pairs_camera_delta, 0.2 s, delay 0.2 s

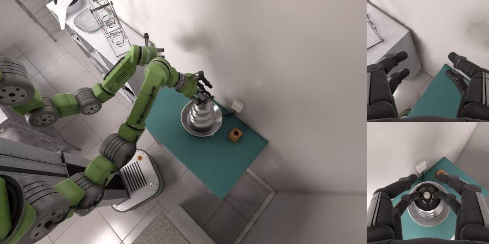R 102 -122 761, 74 18 64, 8 93 -36, 35, tips 19 -25 147, 18 25 147, -18 26 146, -18 -24 146. L -163 -384 986, 11 -40 91, 99 10 -8, 72, tips 18 44 147, 18 -44 146, -18 -44 146, -18 44 146. Base. Camera 1065, -4 -36 -93

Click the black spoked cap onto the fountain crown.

R: position x=+1 y=+6 z=+15 rotation rx=-0.4 ry=-0.6 rz=+0.3 grip=+1 thumb thumb_x=+0 thumb_y=+0 thumb_z=+0 index index_x=+0 index_y=+0 index_z=+0 middle middle_x=+0 middle_y=+3 middle_z=+2 ring ring_x=+0 ring_y=-4 ring_z=+1 | L: position x=+1 y=+0 z=+1 rotation rx=+0.0 ry=-0.1 rz=+0.0 grip=-1 thumb thumb_x=+0 thumb_y=+0 thumb_z=+0 index index_x=+0 index_y=+0 index_z=+0 middle middle_x=+0 middle_y=+0 middle_z=+0 ring ring_x=+0 ring_y=+0 ring_z=+0 | base forward=+0 left=+0 turn_left=+0.0
